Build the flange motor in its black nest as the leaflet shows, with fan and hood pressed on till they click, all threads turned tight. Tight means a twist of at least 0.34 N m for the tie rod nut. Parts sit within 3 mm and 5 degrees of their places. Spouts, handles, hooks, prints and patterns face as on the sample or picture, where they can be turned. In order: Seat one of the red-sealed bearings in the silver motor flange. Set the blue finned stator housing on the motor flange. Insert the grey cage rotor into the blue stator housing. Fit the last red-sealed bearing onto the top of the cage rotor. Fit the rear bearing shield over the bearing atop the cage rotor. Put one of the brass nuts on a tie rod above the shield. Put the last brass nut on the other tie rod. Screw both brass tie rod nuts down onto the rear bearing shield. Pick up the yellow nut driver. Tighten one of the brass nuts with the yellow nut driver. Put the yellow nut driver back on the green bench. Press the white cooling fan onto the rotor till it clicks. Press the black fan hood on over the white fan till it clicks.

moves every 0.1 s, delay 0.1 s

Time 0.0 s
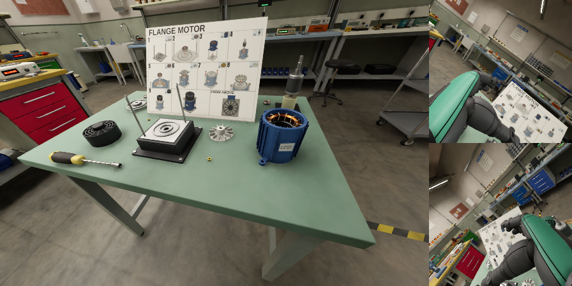C540 R544486319404508527526490596096t515488623i521606624m504606625r487607622l472604602e601561247 L414488299572515567563525426096t515512623i521394624m504394625r487393622l472396602e380571239 E510517

hold
R500497499e502496498 L500497499
R500491498e506487492 L500492498e502494501
R499484496501500500500e508478487 L499485497501500500500e504488501
R499478496e507471483 L499479496e505483499
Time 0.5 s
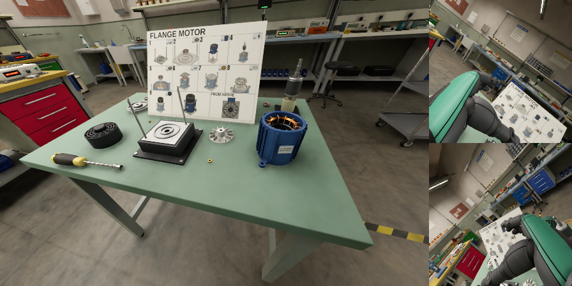C539 R544486320404508527526489596096t515488623i521606624m504606625r487607622l472604602e603560246 L414489301573515567563525426096t515512623i521394624m504394625r487393622l472396602e381572241 E510517

R500475497e505467484 L500476497e504478497
R501471498e504463486 L500472498500500500500e502473497
R500474500500500500500e502467487 L500474500e502475496
R500476500e501469488 L500476500e503476496
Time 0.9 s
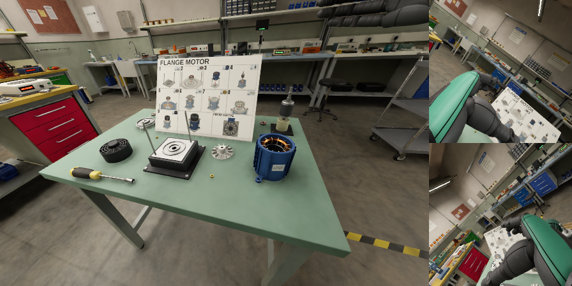C535 R545488326404508527526488596096t515488623i521606624m504606625r487607622l472604602e606560247 L416491307573514567562526426096t515512623i521394624m504394625r487393622l472396602e383576248 E510517

R500478501e500471489 L500478500e504478495
R500479500e500472489 L500479500e504479495
R500479500e500473490 L500479500e504479495
R500479500e499473491 L500479501e503479495
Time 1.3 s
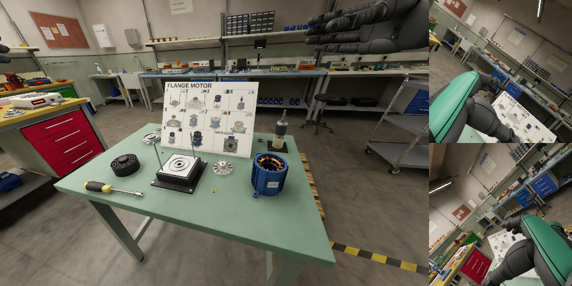C532 R547492332404508528527488596096t515488623i521606624m504606625r487607622l472604602e607561248 L417495314573514566562526426096t515512623i521394624m504394625r487393622l472396602e386580253 E510517

R500480501e499473491 L500479501e503479495
R501480501e499473491 L500480501e504479496
R501480501e499474492 L500480501e504480496
R500481501e499475492 L500481501e504480496
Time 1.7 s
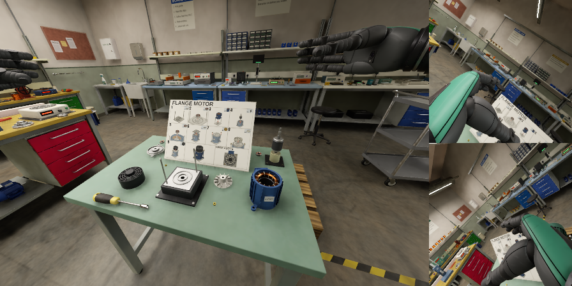C529 R548496338404508528527488596096t515488623i521606624m504606625r487607622l472604602e608562250 L418499320574514566562526426096t515512623i521394624m504394625r487393622l472396602e388583257 E510517

R500482501e499475493 L500481501e503480496
R500481501e499475494 L500481501e503479497
R501481501e499475494 L500481501e503480498
R500483501499500500500e499476494 L500482501499500500500e504481498
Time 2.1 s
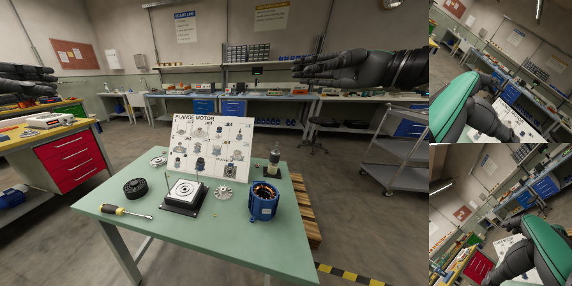C526 R549498343404508528527488596096t515488623i521606624m504606625r487607622l472604602e608562252 L419502326574514566562525426096t515512623i521394624m504394625r487393622l472396602e391586261 E510517

R501487502e499478492 L501485501e507484497
R500491502e500482492 L501490501e508489497
Re501490495 L501497501e506496499
R500501501 Le502499501
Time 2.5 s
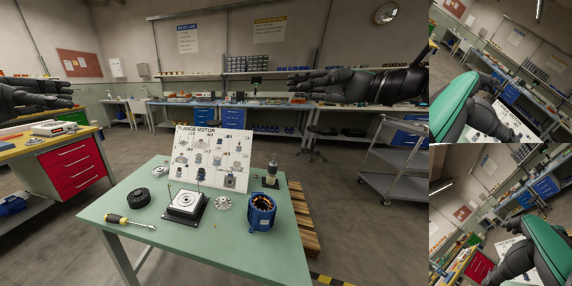C524 R550503348404508528527489596096t515488623i521606624m504606625r487607622l472604602e609563253 L420506330574515566562525425096t515512623i521394624m504394625r487393622l472396602e394589264 E510517

L500500502
hold
hold
hold
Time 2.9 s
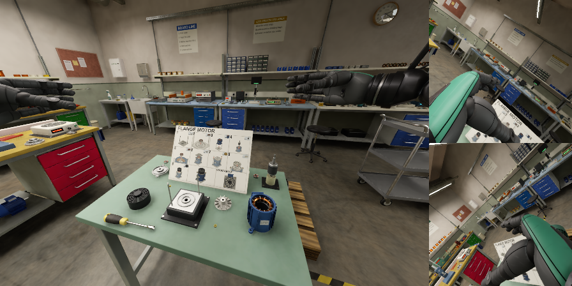C524 R550503347404508528527489596096t515488623i521606624m504606625r487607622l472604602e609563253 L420506330574515566562525425096t515512623i521394624m504394625r487393622l472396602e394589264 E510517

B502504499
B506512498
B511521497
L495502503499500500500 B516530496
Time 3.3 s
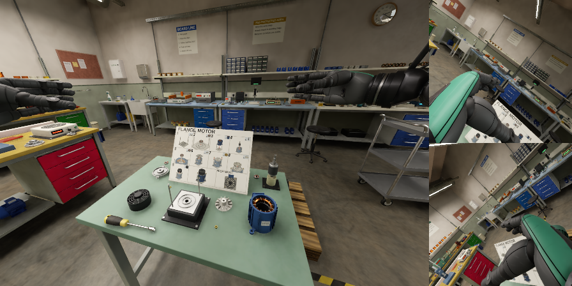C524 R550503347404507528527489596096t515488623i521606624m504606625r487607622l472604602e609563253 L420505330574515566562525426096t515512623i521394624m504394625r487393622l472396602e394589264 E510517

B520539494
B523546493
B526551492
B529555491
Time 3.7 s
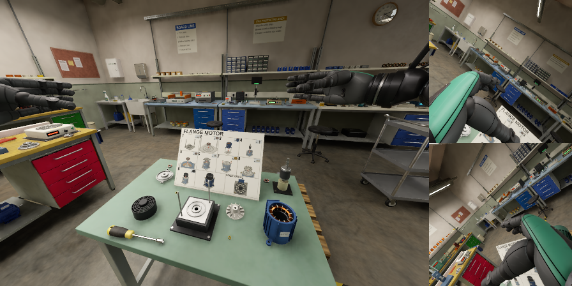C524 R550503347404508528527489596096t515488623i521606624m504606625r487607622l472604602e609563253 L420505330574515566562525425096t515512623i521394624m504394625r487393622l472396602e394589264 E510517

B531559490
B532561490
B533562490
R500499500 B532561491
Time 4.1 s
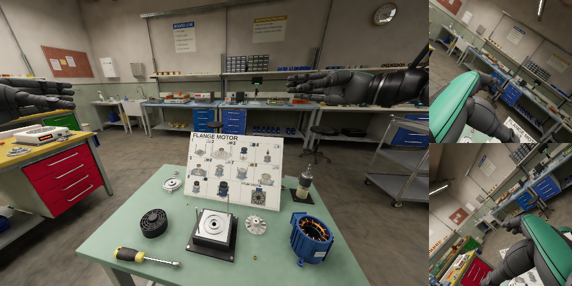C524 R550503347404508528527489596096t515488623i521606624m504606625r487607622l472604602e609563253 L420506330574515566562525425096t515512623i521394624m504394625r487393622l472396602e394589264 E510517

B531559491
B529555491
B526551492
B522544493
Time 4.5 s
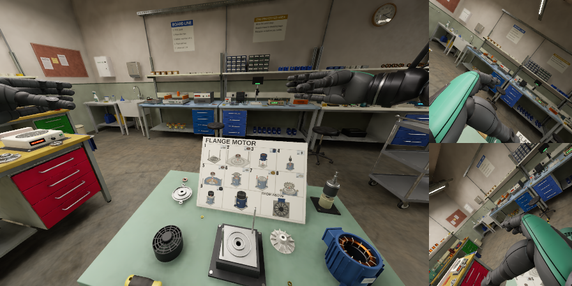C525 R550503347404508528527489596096t515488623i521606624m504606625r487607622l472604602e609563252 L420506330574515566562524425096t515512623i521394624m504394625r487393622l472396602e394589263 E510517

B519537494
B515529495
B510520497
B505510499
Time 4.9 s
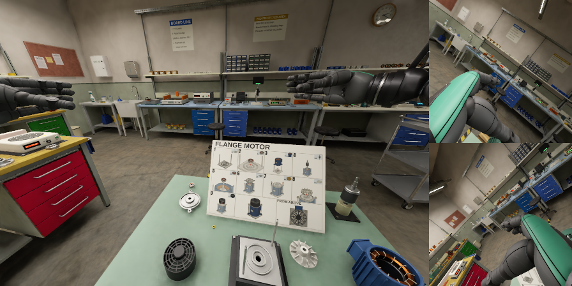C525 R550503347404508528527489596096t515488623i521606624m504606625r487607622l472604602e610563252 L420506330574515566562524425096t515512623i521394624m504394625r487393622l472396602e395589263 E510517

hold
hold
hold
hold
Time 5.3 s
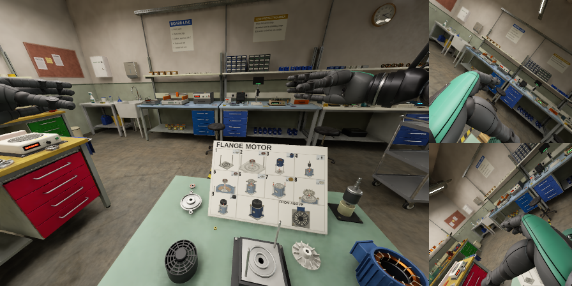C524 R550503347404508528527489596096t515488623i521606624m504606625r487607622l472604602e608563253 L420505330574515566562525425096t515512623i521394624m504394625r487393622l472396602e393589264 E510517

hold
hold
hold
hold
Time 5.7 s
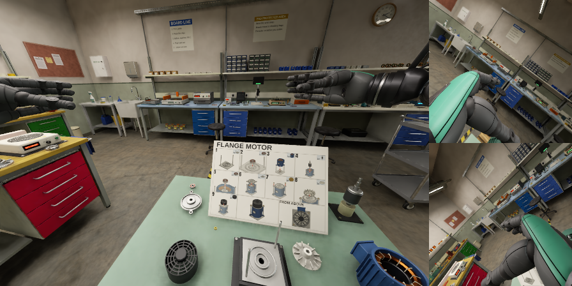C524 R550503347404508528527489596096t515488623i521606624m504606625r487607622l472604602e609563253 L420506330574515566562525425096t515512623i521394624m504394625r487393622l472396602e394589264 E510517

hold
hold
E498502
E485519
E464547
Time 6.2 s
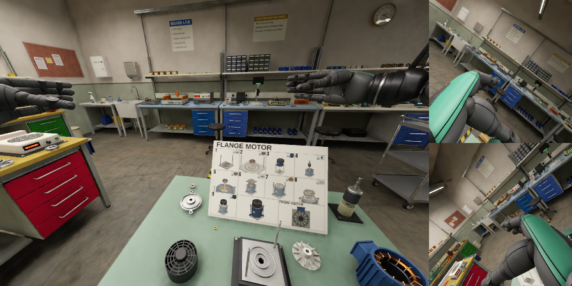C525 R550503348404508528527489596096t515488623i521606624m504606625r487607622l472604602e609563253 L420505330573515566562525426096t515512623i521394624m504394625r487393622l472396602e394589263 E510517

E441575
E430590
E436582
E457555
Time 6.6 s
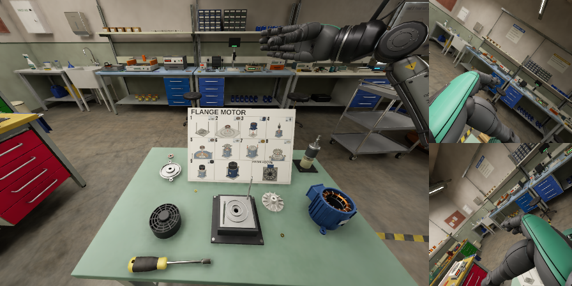C542 R521496359400508505504489599096t515488623i521606624m504606625r487607622l472604602e600556281 L398499311556515581578525442096t515512623i521394624m504394625r487393622l472396602e388582241 E497534

hold
hold
hold
hold
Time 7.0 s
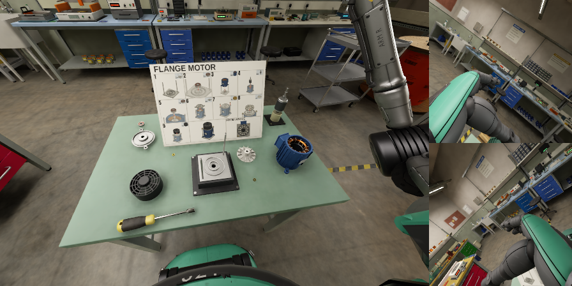C550 R506494362401508494493489599096t515488623i521606624m504606625r487607622l472604602e593553293 L390496302547515587583525451096t515512623i521394624m504394625r487393622l472396602e387579230 E491542

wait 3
Li499500500m500507500r500502500
Li497500500m500533494r500520501l501508504
Li495500500m501556473r501552487l503537506
Li495500500m502552457r502563458l507561486
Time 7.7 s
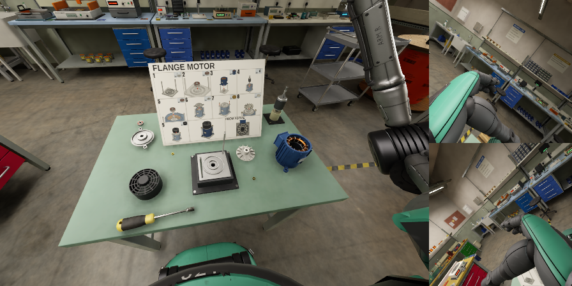C550 R506494362401508494493489599096t515488623i521606624m504606625r487607622l472604602e593553293 L390496301547515587584525451092t515512623i519394624m504415623r487405623l472400605e387579230 E491542

Lm501529460r502543447l506555457
Lr502515459l505528453
Lm501503491r501502485l501504471
Lm501500494r500500498l500499491
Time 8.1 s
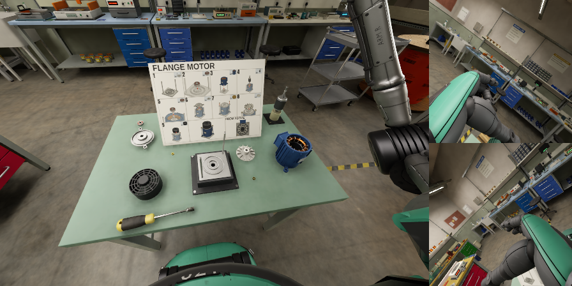C550 R506494362401508494493489599096t515488623i521606624m504606625r487607622l472604602e593553293 L390496301547515587584525451072t515512623i515395624m506457579r490460569l479462563e387579230 E491542

Lr500500498l500499497
L500501500t500497501i500508502r500499497
L501505504499501502500t500492502i500514502l500500499
L501510508499503505500t500489501i500516497
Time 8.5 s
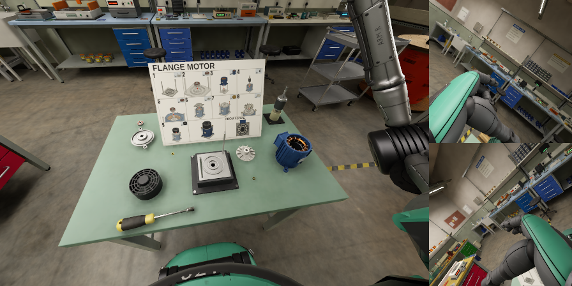C550 R506494362401508494493489599096t515488623i521606624m504606625r487607622l472604602e593553293 L390497302547516587583525450065t515510624i515402625m507456574r490460567l479461560e388580230 E491542

L502519515497505508500t500489501i500512494
L503526520496507512500t500491498i500510487
L504531524496508514500t500491493i501511485
L505534526496508515500t500489486i501510489
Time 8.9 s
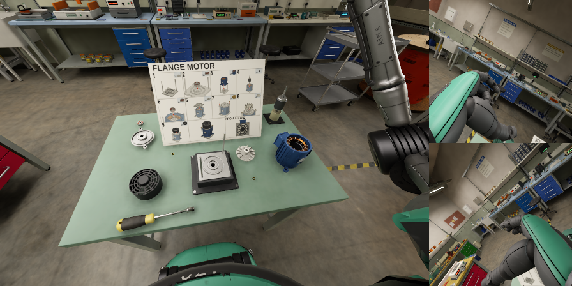C550 R506494362401508494493489599096t515488623i521606624m504606625r487607622l472604602e593553293 L391508310551528581573535441043t516496623i516420613m507456574r490460567l479461560e391584228 E491542

L505535527495508515500t500489484i500503495
L505535526495509515500t500489488i500502499
L505535526495509515500t500494500i501507498m500500499r500500499l500500499
L505535526495509515500t500501501i500502500m500501500l501500500
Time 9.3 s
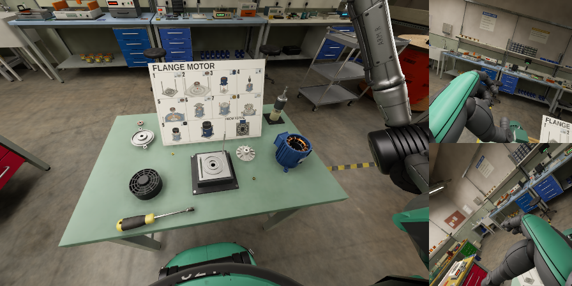C550 R506494362401508494493489599096t515488623i521606624m504606625r487607622l472604602e593553293 L394523321553545572556545430026t516482608i516426608m507456574r490460566l479461560e393586226 E491542

L506534527495508516500t500499499
L506534527495508516500t501492495i501506498m500500499r500500498l500500499
L506535526495509515500t500501498i500498500m499500500r500500501l499500500
L505535526495509515500t501500499i500498500r500500501l500500501
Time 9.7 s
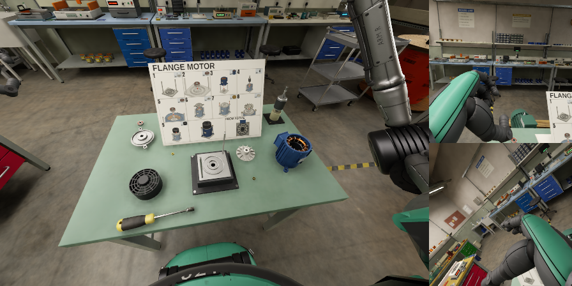C550 R506494362401508494493489599096t515488623i521606624m504606625r487607622l472604602e593553293 L396539332550562561535550421020t516479607i517431606m506456573r490460565l479461559e390583226 E491542

L505534526495508516500t500502500i499495501m500500501r500500501l500500501
L506534526495508515500
L506534527495508515500
L506535527495509515500
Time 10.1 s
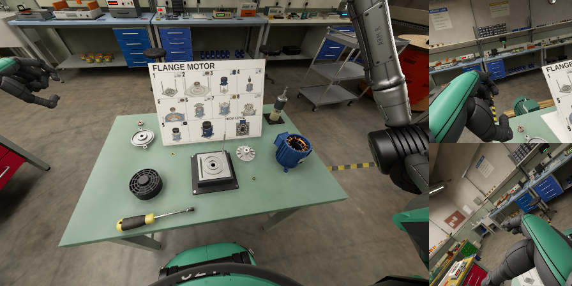C550 R506494362401508494493489599096t515488623i521606624m504606625r487607622l472604602e593553293 L398553341542575551516550415024t516481607i516426607m506457574r490460566l478461560e388581229 E491542

L507535526496509516500
L507535526496508515500
L507535527495508515500
L507535527495509515500
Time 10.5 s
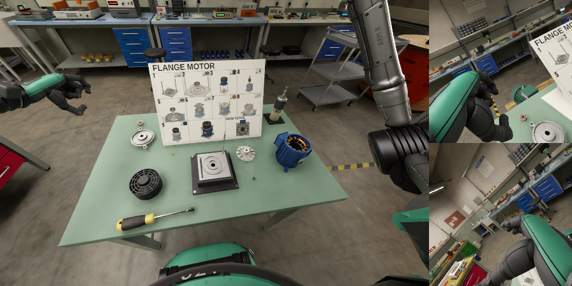C550 R506494362401508494493489599096t515488623i521606624m504606625r487607622l472604602e593553293 L401571354528587539491543410024t516481607i516426607m506456574r490460566l478461560e387577239 E491542

L507535526495509516500
L507535526496508516500
L508534527496508515500
L508535527495509515500
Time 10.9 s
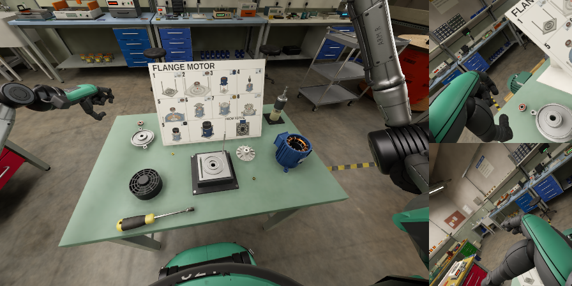C550 R506494362401508494493489599096t515488623i521606624m504606625r487607622l472604602e593553293 L403586365512595530470533410024t516481607i516426607m506456574r490460566l478461560e391575250 E491542

L508535526495509515500
L508536526496508516500
L507536526496508516500
L508536526495509515500
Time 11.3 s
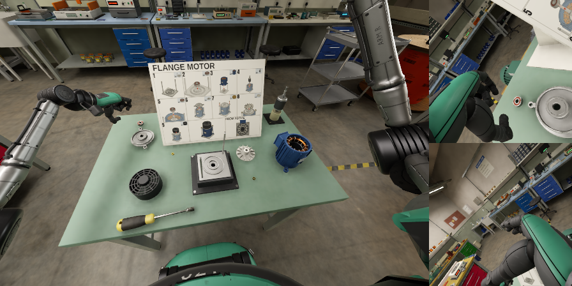C550 R506494362401508494493489599096t515488623i521606624m504606625r487607622l472604602e593553293 L405602376494597523453517414024t516481607i516426607m506456574r490460566l478461560e399572263 E491542

L508534525495508514500
L507531523496507513500
L506523517498505510500
L504514510499504507500
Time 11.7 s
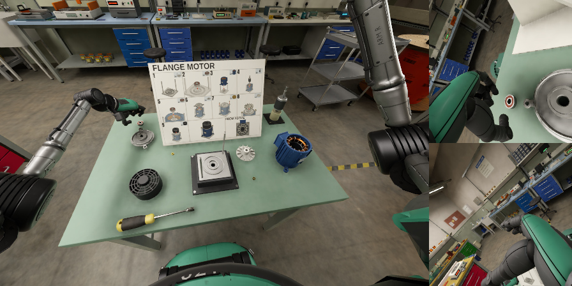C550 R506494362401508494493489599096t515488623i521606624m504606625r487607622l472604602e593553293 L407615385478596518442502419024t516481607i516426607m506456574r490460566l478461560e409566275 E491542

L502506504
L501501502
hold
hold
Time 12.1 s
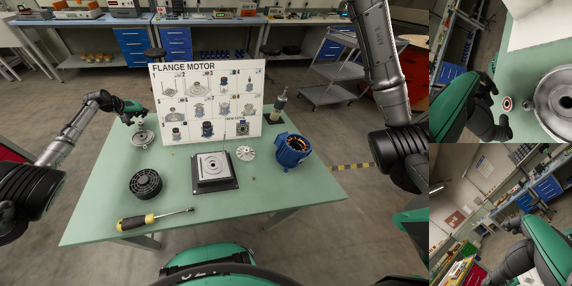C550 R506494362401508494493489599096t515488623i521606624m504606625r487607622l472604602e593553293 L408617386475595519440500420024t516481607i516426607m506456574r490460566l478461560e411565277 E491542

L500504501
L500508501
L501510501
L501510501
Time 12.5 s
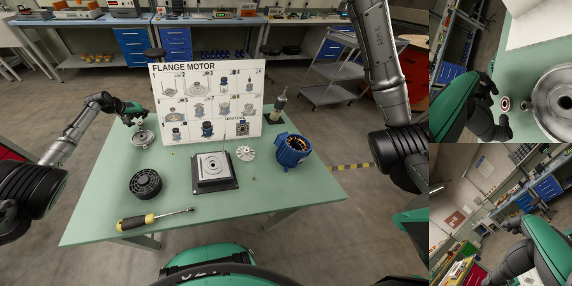C550 R506494362401508494493489599096t515488623i521606624m504606625r487607622l472604602e593553293 L408619387475595519441500420024t516481607i516426607m506456574r490460566l478461560e412565278 E491542

L500510501
L500509500
L500505500
hold
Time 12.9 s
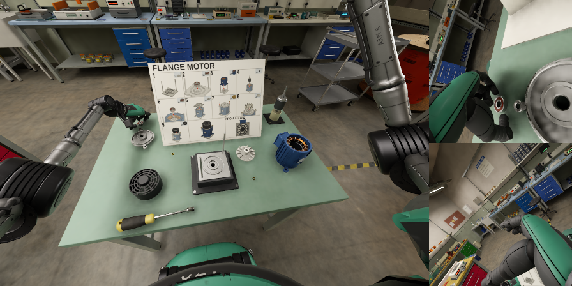C550 R506494362401508494493489599096t515488623i521606624m504606625r487607622l472604602e593553293 L408623387476595519441500420024t516481607i516426607m506456574r490460566l478461560e414565278 E491542

hold
Lt500498499i500503500
Lt501496500i501505501
Li501505500
Lt501497500i501505500
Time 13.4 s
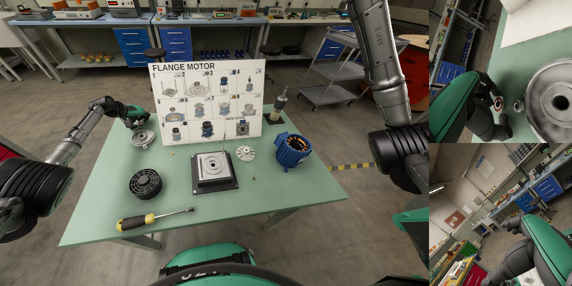C550 R506494362401508494493489599096t515488623i521606624m504606625r487607622l472604602e593553293 L408623387476595519441500420019t517478607i517430608m506456574r490460566l478461560e414565279 E491542

Lt500497500i500505500
Li500505500
Lt500497500i500505500
Lt500500499i500501499
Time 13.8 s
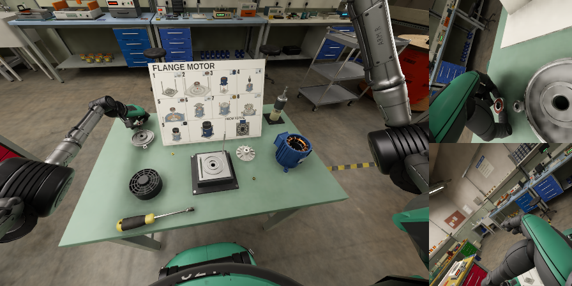C550 R506494362401508494493489599096t515488623i521606624m504606625r487607622l472604602e593553293 L408623387476595519441500420015t517476607i517434608m506456574r490460566l478461560e414565279 E491542

Lt500497499i500503498m500500498r500500498l501500498
Lt500496498i501505497m500500497r500500497
Li501505498m500500497l501499497
Lt500496498i501506498m500500497r500500497
Lt500498499i501505499m500500497r500500497l501500497
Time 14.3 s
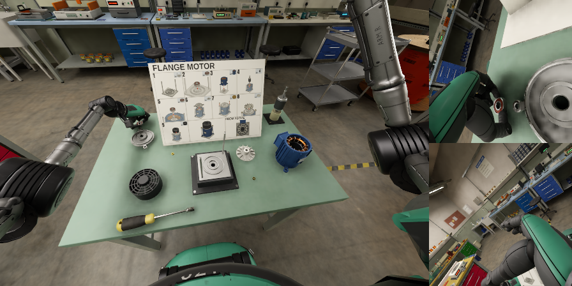C550 R506494362401508494493489599096t515488623i521606624m504606625r487607622l472604602e593553293 L408623387476595519441500420015t517475607i517433608m506456571r490460563l479460557e414565279 E491542

Lm500500497r500500497l500500498
Lt500499499m500500497l500500498
Li500504498r500499499l500499499
L500495500
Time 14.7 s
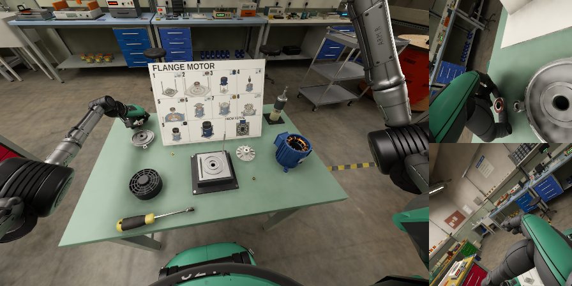C550 R506494362401508494493489599096t515488623i521606624m504606625r487607622l472604602e593553293 L408623387476595519441501420015t517475607i517434608m506456567r490460560l479460554e414565279 E491542

L500490500
L500486499
L500485498500501500500
L500479495500504501500
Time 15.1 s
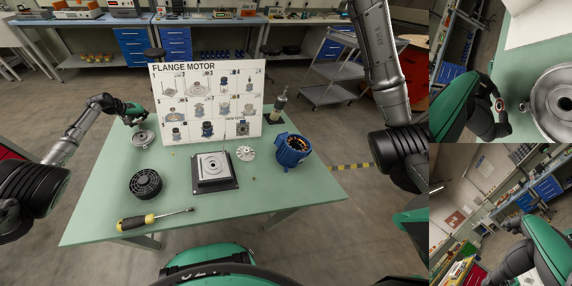C550 R506494362401508494493489599096t515488623i521606624m504606625r487607622l472604602e593553293 L408618387475595519440500420015t517475607i517434608m506456567r490459560l479459554e412565277 E491542

L501471492500507500500
L502462487500511500500
L503454483500514500500t500498499
L503450481500516499500t500497498i501505498r499499499
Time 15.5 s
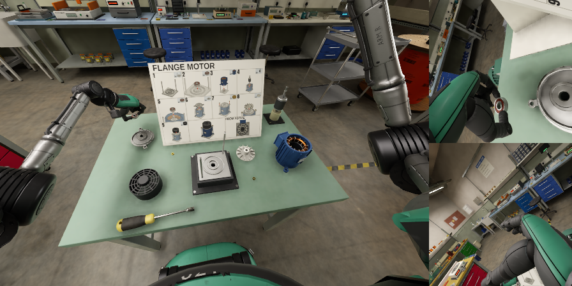C550 R506494362401508494493489599096t515488623i521606624m504606625r487607622l472604602e593553293 L409603382478595523429500430015t518475607i517434608m506456567r490459560l479459554e405565273 E491542

L505450480500516499500t500496498m500499499r499499498l500500499
L510455478499516499500i501506498m500499498l500499498
L514462477499516500500t499496498i501507497m500500497r500499497
L520469475499516500500t499495498m500500497l500499498
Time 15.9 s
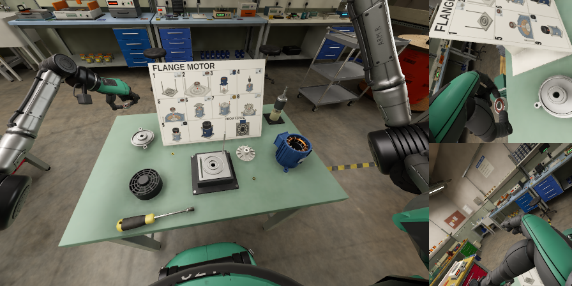C550 R506494362401508494493489599096t515488623i521606624m504606625r487607622l472604602e593553293 L413585373483595527415500448015t518475607i517433608m506456565r490458558l478459553e400562271 E491542

L526476474500516499500
L531483472500516499500m500499499r500499499
L536490470499517500500e495505492
L541495469499517500500
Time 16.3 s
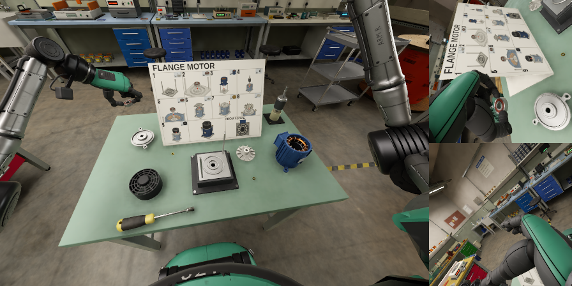C550 R506494362401508494493489599096t515488623i521606624m504606625r487607622l472604602e593553293 L426577361490595530405500469015t517475607i517434608m506455563r490457556l478458551e397564267 E491542

L544499468499516499500
L545500468499516499500
L545499468499516499500
L546500468499516499500
